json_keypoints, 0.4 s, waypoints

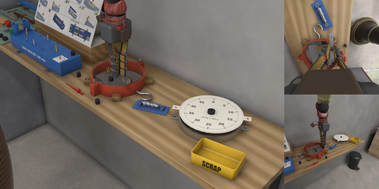R 604 -149 108, 0 1 -100, -98 18 0, 12. Camera -236 -845 723, 68 48 -55, 58 -82 0
{"arm": {"points": [603.7, -149.7, 227.9, 619.4, -151.8, 107.8, 587.9, -145.9, 107.9]}}

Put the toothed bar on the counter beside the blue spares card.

{"arm": {"points": [544.4, -197.3, 192.3, 553.0, -198.8, 72.2, 533.3, -195.3, 72.4]}}
